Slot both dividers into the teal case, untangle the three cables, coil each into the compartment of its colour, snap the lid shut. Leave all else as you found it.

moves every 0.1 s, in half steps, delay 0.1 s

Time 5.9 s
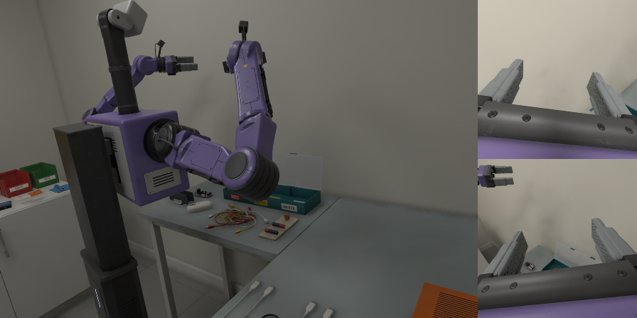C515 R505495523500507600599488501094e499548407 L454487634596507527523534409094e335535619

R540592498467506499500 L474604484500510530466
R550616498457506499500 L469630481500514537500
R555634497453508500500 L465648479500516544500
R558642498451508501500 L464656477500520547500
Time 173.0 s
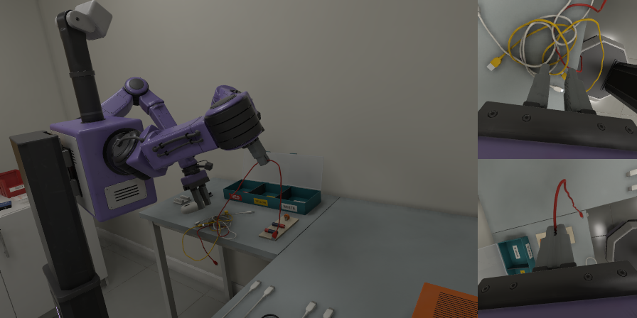C515 R512569489543590492434525429002e493522410 L453621544523595480435500424024e396508592

L508506511498474501520
L516512525500448503500
L521518536500426503500
L525520541500416503500
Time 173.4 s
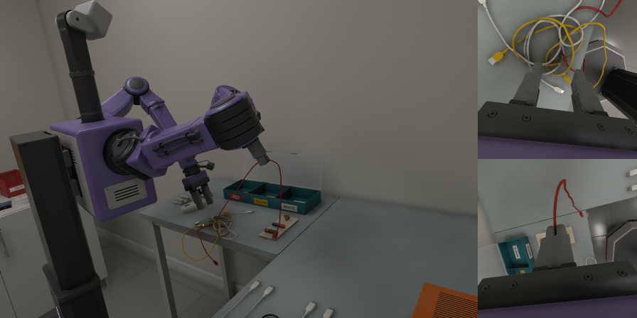C515 R512569489543590492434525429002e493522410 L455622546525595483447499415044e396507591

L525522541501410504500
L525522541501410504500
L521530539502418503500
L519538533501432502500e533526484
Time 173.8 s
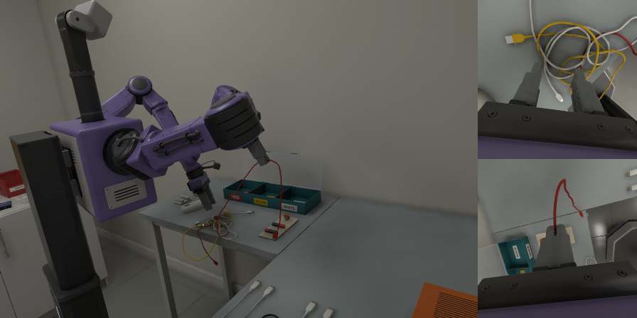C515 R512569489543590492434525429002e493522410 L459625552528596496490499400044e401507587

L515550524501454502500
L511558515
L507560507
L504556502
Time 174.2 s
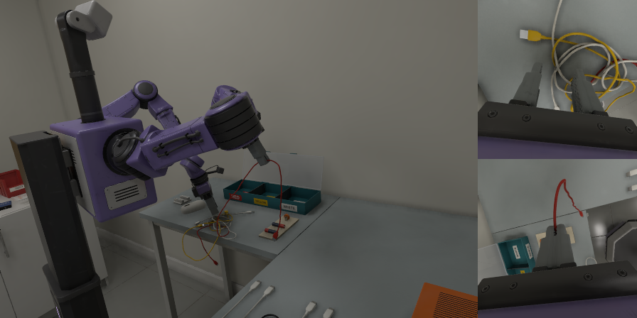C515 R512569489543590492434525429002e493522410 L461633556527596503515499401044e406512585

L503540500
L502522499502500499460
L500508500502500499460
L500502500500500500460
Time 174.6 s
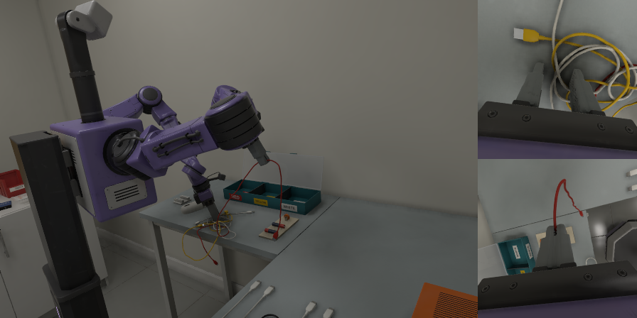C515 R512569489543590492434525429002e493522410 L462639556527596504516499401024e409518585

hold
hold
hold
hold
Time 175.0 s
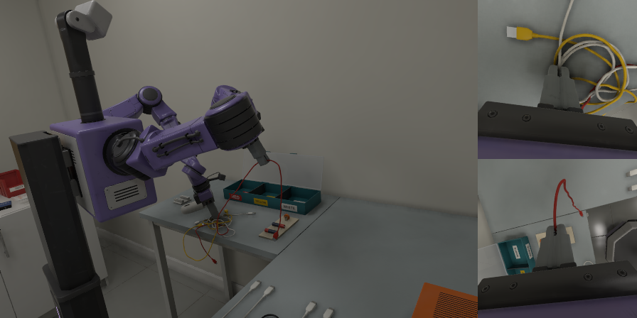C515 R512569489543590492434525429002e493522410 L462639556527596504516499401003e409518585

hold
hold
hold
R512508496 L511502512502494499500
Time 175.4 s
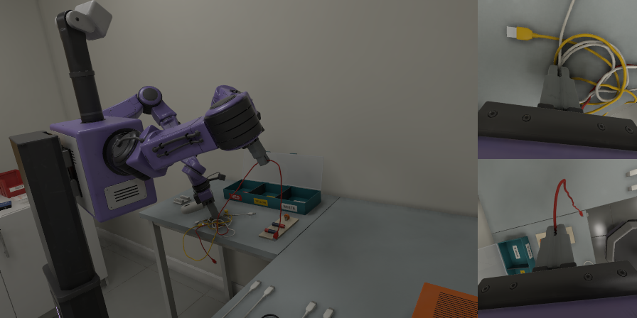C515 R512569489543590492434525429002e493522410 L462639556527596503516499401003e409518585

R525516490 L522500524502490499500
R535526484 L534498533500486500500
R542530479 L539498536500484500500
R542532479 L540496535500482500500
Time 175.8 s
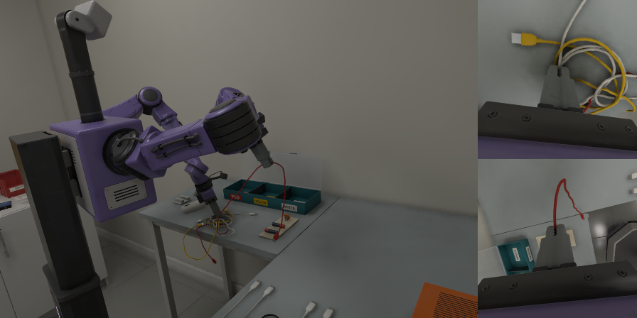C515 R515571488543590492434525429002e493524409 L465639559527596505521499402003e409519585

R538528480 L538496532500482500500
R527520486 L528496524
hold
hold
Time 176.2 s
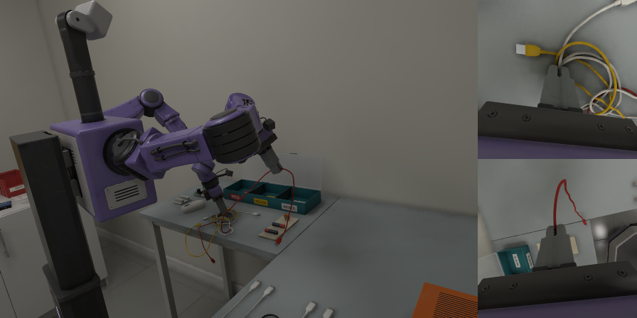C515 R521575485543590492434525429002e492528406 L470639564526596507529499404003e409521586

hold
hold
hold
hold
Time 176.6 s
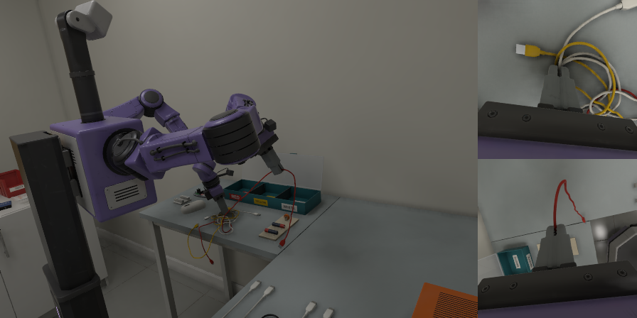C515 R521576485543590492434525429002e492528405 L470638564526596507530499404003e409521586

hold
hold
hold
hold
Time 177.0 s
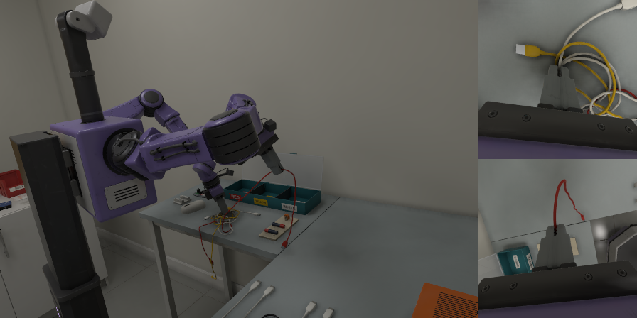C515 R521576485543590492434525429002e492528405 L470638564526596507530499404003e409521586

hold
hold
hold
hold
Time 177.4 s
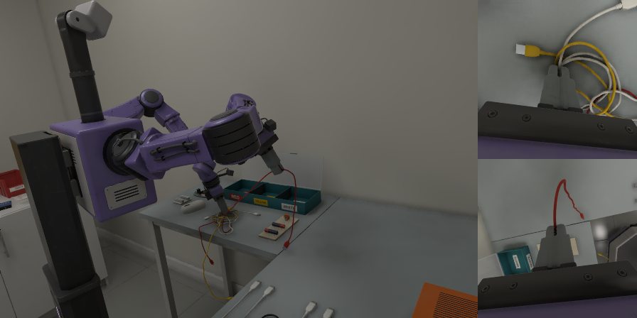C515 R521576485543590492434525429002e492528405 L471638564526596507529499404003e409521586

hold
hold
hold
hold
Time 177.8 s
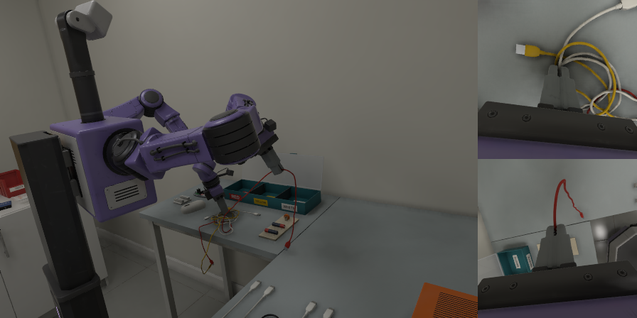C515 R521576485543590492434525429002e492528405 L470638564526596507529499404003e409521586

hold
hold
hold
hold
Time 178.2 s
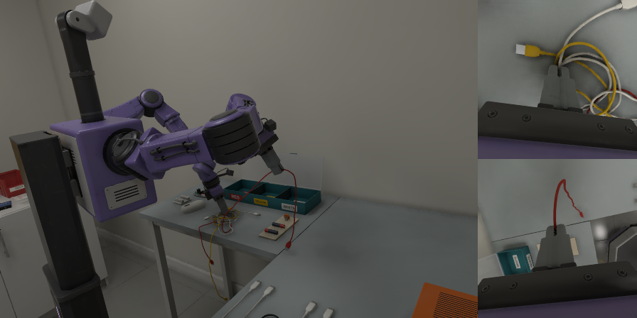C515 R521576485543590492434525429002e492528405 L470638564526596507529499404003e409521586

hold
hold
hold
hold
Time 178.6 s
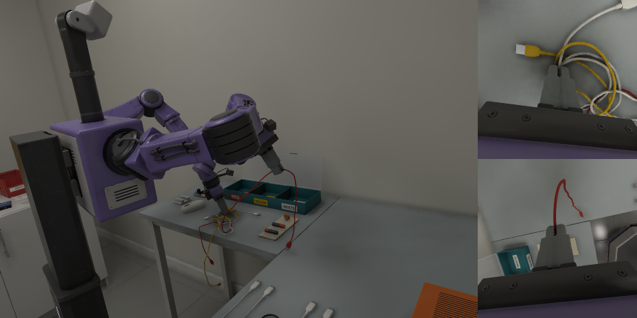C515 R521576485543590492434525429002e492528405 L470638564526596507529499404003e409521586

hold
hold
hold
hold
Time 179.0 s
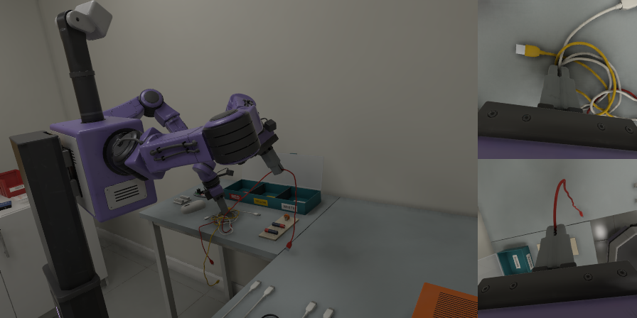C515 R521576485543590492434525429002e492528405 L470638564526596507529499404003e409521586

hold
hold
hold
hold
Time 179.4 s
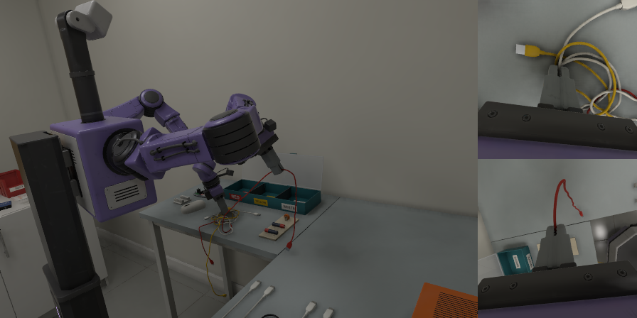C515 R521576485543590492434525429002e492528405 L470638564526596507529499404003e409521586

hold
hold
hold
hold
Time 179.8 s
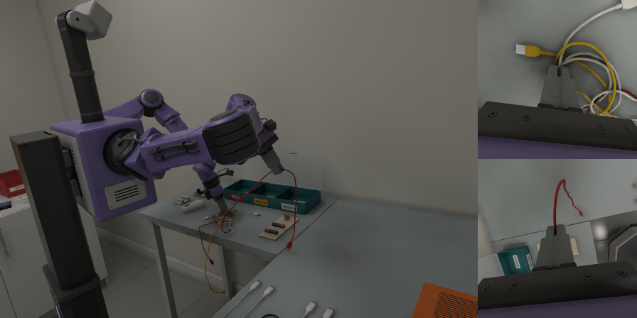C515 R521576485543590492434525429002e492528405 L470638564526596507529499404003e409521586

hold
hold
hold
hold
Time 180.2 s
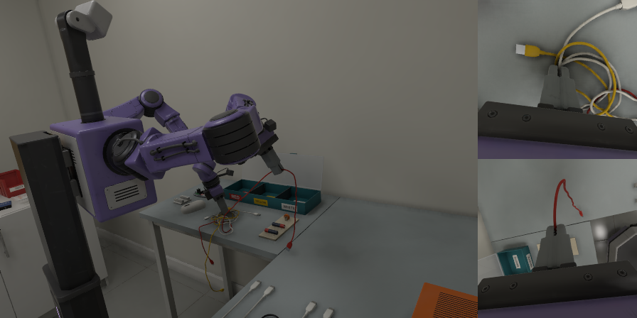C515 R521576485543590492434525429002e492528405 L470638564526596507529499404003e409521586

hold
hold
hold
hold
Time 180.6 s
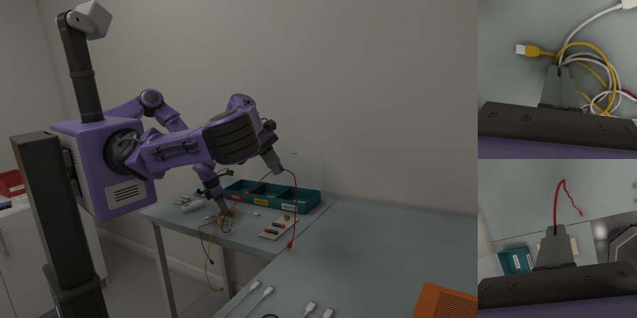C515 R521576485543590492434525429002e492528405 L470638564526596507529499404003e409521586

hold
hold
hold
hold
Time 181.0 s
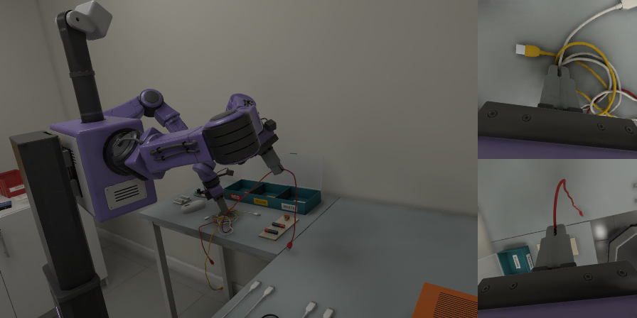C515 R521576485543590492434525429002e492528405 L470638564526596507529499404003e409521586

hold
hold
hold
hold
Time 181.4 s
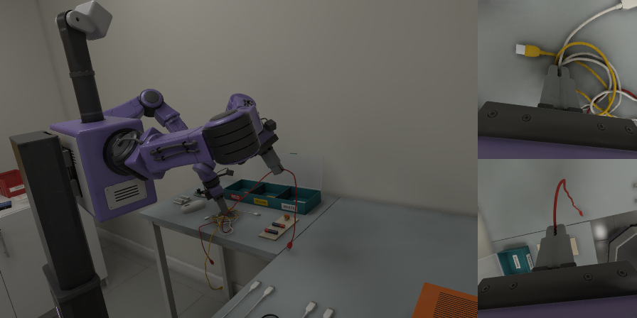C515 R521576485543590492434525429002e492528405 L470638564526596507529499404003e409521586

hold
hold
R515504484
R533510466499500498500
R551516448
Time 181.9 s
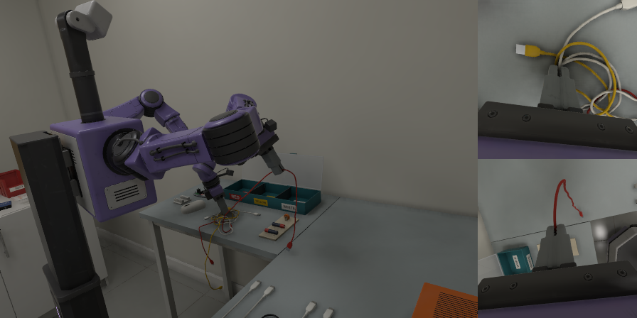C515 R522576484543590492434525429002e492529405 L470638564526596507529499404003e409521586

R562518435498500497500
R569520428
R571520424496502495500
R572522423
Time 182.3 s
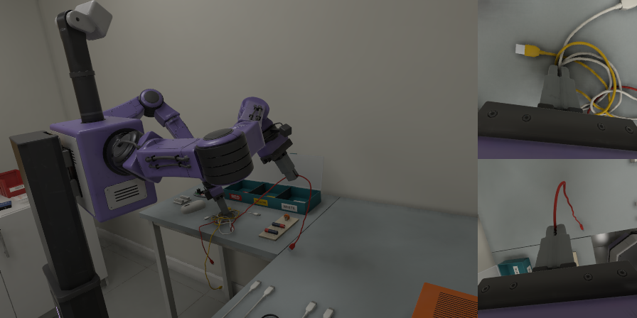C515 R531579474544590491434525429002e488536399 L471638564526596507529499404003e409521586

R571522424495502496500
R572522423
R574522424495500496500
R572522423
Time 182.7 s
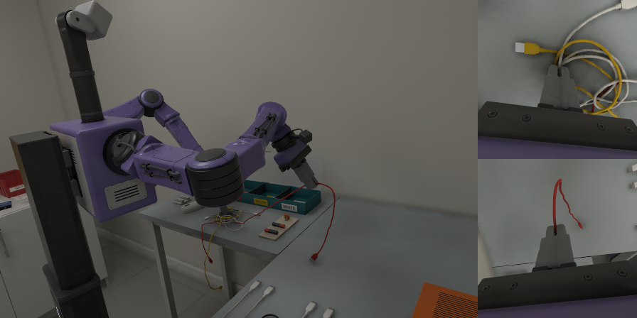C515 R543582462545589489434525429002e483544393 L471638564526596507530499404003e409521586

R572522423
R572520423498500497500
R572520423496502495500
R574520424
